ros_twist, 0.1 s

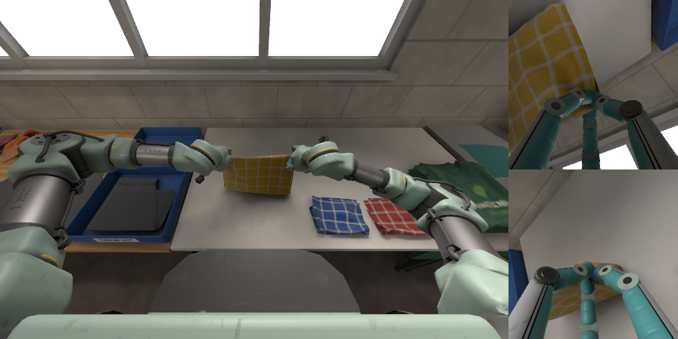R 574 -161 1026, 70 8 -71, -65 -32 -69, 1, tips 0 -7 144, -2 4 145, -15 -1 145. L 575 117 1029, 70 -7 -71, 15 99 5, 0, tips 0 4 147, 8 -1 147, -7 -9 147. Base. Head 0 49. Camera 105 0 1502, 66 0 -75, 0 -100 0

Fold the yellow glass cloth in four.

right_twist: {linear: {x: 0.138, y: 0.002, z: 0.021}, angular: {x: 0.10, y: -0.20, z: 0.03}}
right_gripper: {position: 0.021}
right_thumb: {thumb_x: 0.000, thumb_y: 0.000, thumb_z: 0.000}
right_index: {index_x: 0.000, index_y: 0.000, index_z: 0.000}
right_middle: {middle_x: 0.000, middle_y: 0.000, middle_z: 0.000}
left_twist: {linear: {x: 0.137, y: 0.003, z: 0.018}, angular: {x: 0.02, y: -0.16, z: -0.08}}
left_gripper: {position: 0.032}
left_thumb: {thumb_x: 0.000, thumb_y: 0.000, thumb_z: 0.000}
left_index: {index_x: 0.000, index_y: 0.000, index_z: 0.000}
left_middle: {middle_x: 0.000, middle_y: 0.000, middle_z: 0.000}
cmd_vel: {linear: {x: 0.000, y: 0.000}, angular: {z: 0.00}}
head: {pan: 0.00, tilt: 0.00}
